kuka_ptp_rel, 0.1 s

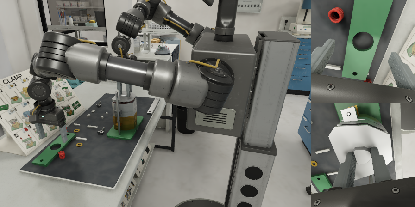R joints 120 1 -104 107 -69 25 104, 432 -4 1005, 0 0 -100, -100 -6 0, 26. L joints 106 19 -125 73 -63 24 58, 631 234 892, 1 -4 -100, 100 5 0, 89. Torso joints 679. Base. Camera 46 827 1386, 26 -87 -43, -96 -28 0

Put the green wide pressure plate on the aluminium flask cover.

R: PTP_REL {A1 -0.31, A2 -0.15, A3 -0.12, A4 0.02, A5 0.10, A6 -0.37, A7 0.12}
R: GRIP(0.6)
L: PTP_REL {A1 -0.74, A2 -0.12, A3 0.00, A4 -0.23, A5 0.39, A6 -0.50, A7 0.05}
L: GRIP(72.5)
